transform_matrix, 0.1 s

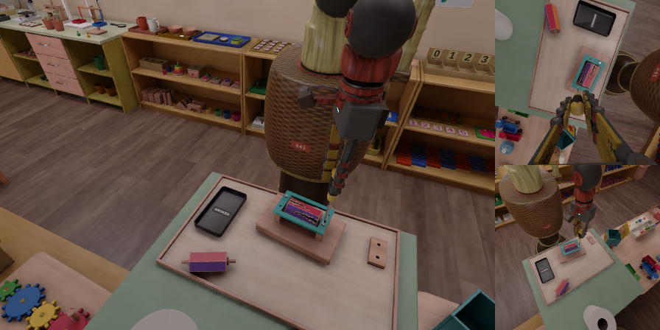R 426 138 940, 0 0 -100, -93 -38 0, 24. Camera 853 170 1312, -67 -36 -65, -47 88 0
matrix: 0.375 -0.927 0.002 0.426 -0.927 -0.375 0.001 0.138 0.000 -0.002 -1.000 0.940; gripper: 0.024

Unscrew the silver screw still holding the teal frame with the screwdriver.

matrix: -0.156 -0.988 0.001 0.425 -0.988 0.156 -0.001 0.138 0.001 -0.002 -1.000 0.940; gripper: 0.015
